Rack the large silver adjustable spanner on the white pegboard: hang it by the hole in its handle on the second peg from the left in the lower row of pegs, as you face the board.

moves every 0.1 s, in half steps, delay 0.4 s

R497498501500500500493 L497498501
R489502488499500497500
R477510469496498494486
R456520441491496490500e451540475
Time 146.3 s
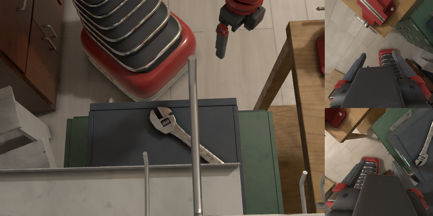C570 R525683351500600500430500428080e481621372 L584682411500600500430500428080e562620455

R438528416488496485493e430556468 Le499494497
R422532398485494482500
R415534389484496480493
R414532393484496480500
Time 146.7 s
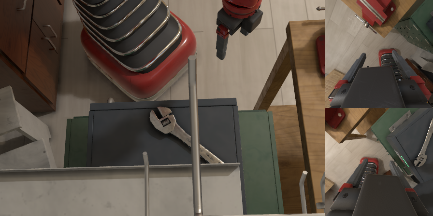C570 R524684349501600499431500428066e479622371 L584682411500600500430500428080e562620455

R418528399483496482500e412550473
R424524407483496482500e429564478 L499498504
R428524413483496482500e448580487
R432524418482498484500e460580493
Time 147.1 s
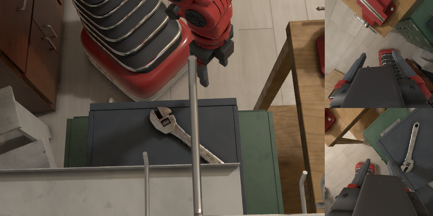C570 R512690333510599492433501426052e467630366 L584682411500600500430500428080e562619455

R440524434485498487500e470568496
R451518450489500490500e475548498
R469510473e488530498
hold
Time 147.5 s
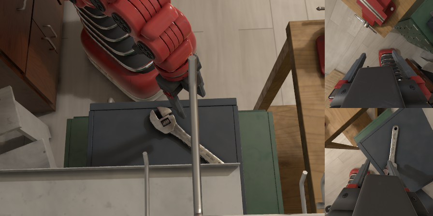C570 R501694317521597484435501424052e454639363 L584682411500600500430500428080e562620455

hold
hold
hold
hold
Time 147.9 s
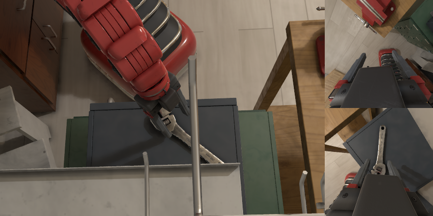C570 R493697309526594479435501424052e449649363 L584682411500600500430500428080e562620455

hold
R498496506
hold
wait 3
R504508499
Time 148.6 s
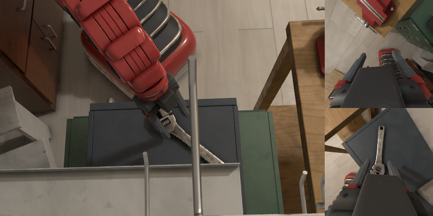C570 R493697309526594478435500424052e449649363 L584682411500600500430500428080e562620455

R508520494
R514536490498500499500
R518548485
R517552487
R514552490e521536494
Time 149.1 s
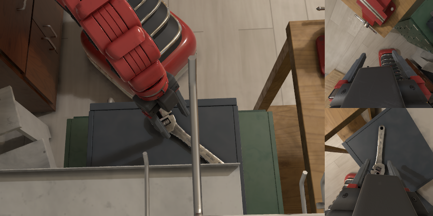C570 R493697309526594478435500424052e449649363 L584682411500600500430500428080e562620455

R509542492e523538499
R506532496e523536501
R503520499e516524501
hold
